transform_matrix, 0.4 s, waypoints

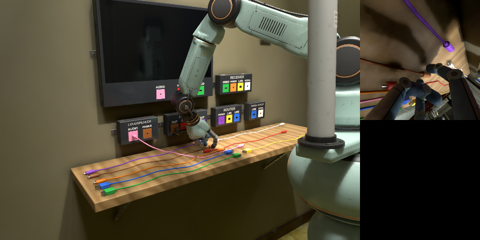R 475 66 812, 10 -56 -82, 14 -81 57, 34, tips 0 29 103, 20 11 146, -20 11 146. Base. Camera -368 763 1171, 81 -54 -22, -56 -83 -1
matrix: 0.986 0.138 0.097 0.475 0.169 -0.809 -0.563 0.066 0.001 0.572 -0.821 0.812; gripper: 0.034; thumb: 0.000 0.029 0.103; index: 0.020 0.011 0.146; middle: -0.020 0.011 0.146
base: 0.000 0.000 0.000

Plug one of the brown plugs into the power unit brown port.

matrix: 0.986 0.138 0.098 0.475 0.169 -0.809 -0.563 0.066 0.001 0.571 -0.821 0.806; thumb: 0.000 0.029 0.102; index: 0.020 0.011 0.147
base: 0.000 0.000 -0.001
